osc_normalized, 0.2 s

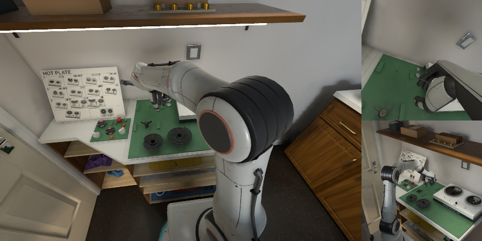R 643 192 123, 2 0 -100, 92 -40 2, 31, tips 21 40 177, 34 93 178, 9 93 178, -14 57 94, -30 56 84. Base. Head -7 46. Camera 21 148 631, 69 -8 -72, -12 -99 0

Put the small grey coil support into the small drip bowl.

[-0.072, 0.127, -0.020, -0.003, 0.000, -0.223, 0.54, 0.000, 0.000, 0.000, 0.000, 0.000, 0.000, 0.000, 0.000, 0.000, 0.000, 0.000, 0.000, 0.000, 0.000, 0.000, 0.000, 0.000, 0.000, 0.000, 0.000]
